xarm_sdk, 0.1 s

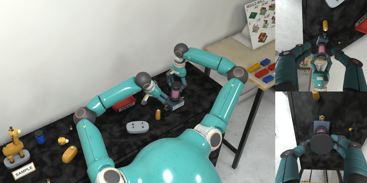R 458 -410 142, 0 0 -100, 99 11 0, 47, tips 0 -32 145, 12 32 147, -12 32 146. L 402 -240 193, 15 -54 -83, 96 26 0, 54, tips 0 36 146, 12 -35 147, -12 -35 147. Base. Camera -506 548 1299, 60 -44 -67, -58 -82 1
right.set_servo_cartesian([457.6, -410.0, 142.4, 179.7, -0.2, 96.5])
right.set_gripper_position(314)
right.move_thumb(0.0, -31.9, 145.0)
right.move_index(11.5, 32.1, 146.7)
right.move_middle(-11.5, 31.6, 146.3)
left.set_servo_cartesian([401.8, -240.4, 193.1, 179.9, 33.9, 105.2])
left.set_gripper_position(363)
left.move_thumb(0.0, 36.1, 145.9)
left.move_index(11.5, -34.8, 146.5)
left.move_middle(-11.5, -34.8, 146.5)
base.move(0.0, 0.0, 0.0)

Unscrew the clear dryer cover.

right.set_servo_cartesian([457.2, -410.9, 143.4, 179.7, -0.2, 95.9])
right.set_gripper_position(224)
right.move_thumb(0.0, -30.9, 145.0)
right.move_index(11.5, 31.1, 146.7)
right.move_middle(-11.5, 30.6, 146.3)
left.set_servo_cartesian([401.5, -240.2, 193.2, 179.9, 33.9, 105.2])
left.set_gripper_position(365)
left.move_thumb(0.0, 36.2, 146.0)
left.move_index(11.5, -35.2, 146.9)
left.move_middle(-11.5, -35.2, 146.9)
